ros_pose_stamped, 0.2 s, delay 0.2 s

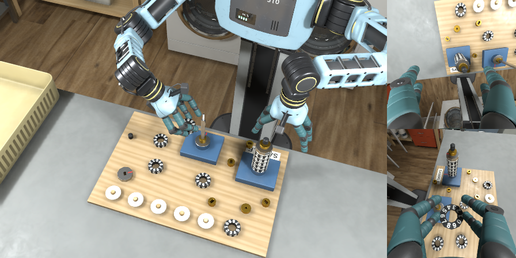R 510 -38 218, -18 63 -75, 96 28 0, 35, tips 19 -25 131, 19 26 131, -19 29 132, -19 -29 131. L 469 203 263, 0 0 -100, 0 -100 0, 112, tips 19 66 131, 19 -66 131, -19 -66 131, -19 66 131. Camera 1116 266 1111, -53 -26 -81, -44 90 0
right_pose: {position: {x: 0.5103, y: -0.0384, z: 0.2180}, orientation: {x: -0.560, y: -0.750, z: -0.212, w: 0.280}}
right_gripper: {position: 0.0347}
right_thumb: {thumb_x: 0.0186, thumb_y: -0.0253, thumb_z: 0.1307}
right_index: {index_x: 0.0186, index_y: 0.0255, index_z: 0.1312}
right_middle: {middle_x: -0.0186, middle_y: 0.0285, middle_z: 0.1317}
right_ring: {ring_x: -0.0186, ring_y: -0.0286, ring_z: 0.1314}
left_pose: {position: {x: 0.4690, y: 0.2026, z: 0.2633}, orientation: {x: 1.000, y: 0.000, z: -0.001, w: 0.000}}
left_gripper: {position: 0.1117}
left_thumb: {thumb_x: 0.0186, thumb_y: 0.0661, thumb_z: 0.1310}
left_index: {index_x: 0.0186, index_y: -0.0661, index_z: 0.1310}
left_middle: {middle_x: -0.0186, middle_y: -0.0661, middle_z: 0.1310}
left_ring: {ring_x: -0.0186, ring_y: 0.0661, ring_z: 0.1310}

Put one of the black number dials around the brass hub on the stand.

right_pose: {position: {x: 0.4602, y: -0.0257, z: 0.2378}, orientation: {x: -0.423, y: -0.835, z: -0.161, w: 0.312}}
right_gripper: {position: 0.0350}
right_thumb: {thumb_x: 0.0186, thumb_y: -0.0255, thumb_z: 0.1308}
right_index: {index_x: 0.0186, index_y: 0.0251, index_z: 0.1315}
right_middle: {middle_x: -0.0186, middle_y: 0.0120, middle_z: 0.1267}
right_ring: {ring_x: -0.0186, ring_y: -0.0120, ring_z: 0.1274}
left_pose: {position: {x: 0.4689, y: 0.2024, z: 0.2633}, orientation: {x: 1.000, y: 0.000, z: -0.001, w: 0.000}}
